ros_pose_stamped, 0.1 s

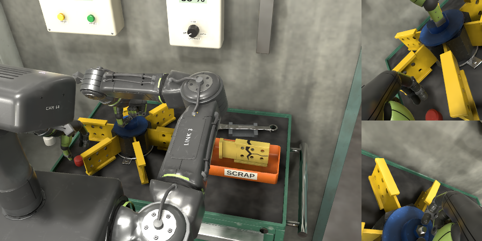R 526 1 1066, 1 1 -100, 89 -46 1, 10, tips 14 29 106, 18 65 108, 6 44 66, -10 41 58, -22 40 53. L 433 147 1018, 1 0 -100, -97 23 -1, 43, tips 15 -18 125, 24 -76 125, 6 -76 125, -10 -40 66, -21 -39 59. Base. Camera -324 -349 1762, 77 18 -62, 18 -98 -6
right_pose: {position: {x: 0.5259, y: 0.0013, z: 1.0658}, orientation: {x: 0.855, y: 0.518, z: 0.006, w: 0.000}}
right_gripper: {position: 0.0105}
right_thumb: {thumb_x: 0.0142, thumb_y: 0.0288, thumb_z: 0.1064}
right_index: {index_x: 0.0183, index_y: 0.0651, index_z: 0.1084}
right_middle: {middle_x: 0.0065, middle_y: 0.0435, middle_z: 0.0661}
right_ring: {ring_x: -0.0095, ring_y: 0.0411, ring_z: 0.0584}
right_little: {little_x: -0.0216, little_y: 0.0395, little_z: 0.0530}
left_pose: {position: {x: 0.4329, y: 0.1469, z: 1.0177}, orientation: {x: -0.619, y: 0.785, z: -0.003, w: 0.003}}
left_gripper: {position: 0.0426}
left_thumb: {thumb_x: 0.0146, thumb_y: -0.0180, thumb_z: 0.1245}
left_index: {index_x: 0.0235, index_y: -0.0755, index_z: 0.1253}
left_middle: {middle_x: 0.0061, middle_y: -0.0756, middle_z: 0.1249}
left_ring: {ring_x: -0.0098, ring_y: -0.0399, ring_z: 0.0662}
left_little: {little_x: -0.0214, little_y: -0.0392, little_z: 0.0595}
base: {forward: 0.0000, left: 0.0000, turn_left: 0.000}

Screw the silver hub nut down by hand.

right_pose: {position: {x: 0.5259, y: 0.0029, z: 1.0655}, orientation: {x: 0.855, y: 0.518, z: 0.004, w: 0.000}}
right_gripper: {position: 0.0137}
right_thumb: {thumb_x: 0.0163, thumb_y: 0.0272, thumb_z: 0.1064}
right_index: {index_x: 0.0177, index_y: 0.0677, index_z: 0.1081}
right_middle: {middle_x: 0.0065, middle_y: 0.0435, middle_z: 0.0724}
right_ring: {ring_x: -0.0095, ring_y: 0.0402, ring_z: 0.0622}
right_little: {little_x: -0.0216, little_y: 0.0396, little_z: 0.0560}
left_pose: {position: {x: 0.4333, y: 0.1483, z: 1.0173}, orientation: {x: -0.619, y: 0.785, z: -0.003, w: 0.002}}
left_gripper: {position: 0.0428}
left_thumb: {thumb_x: 0.0149, thumb_y: -0.0174, thumb_z: 0.1241}
left_index: {index_x: 0.0235, index_y: -0.0761, index_z: 0.1253}
left_middle: {middle_x: 0.0066, middle_y: -0.0755, middle_z: 0.1252}
left_ring: {ring_x: -0.0099, ring_y: -0.0403, ring_z: 0.0658}
left_little: {little_x: -0.0208, little_y: -0.0395, little_z: 0.0595}
base: {forward: 0.0000, left: 0.0001, turn_left: 0.000}
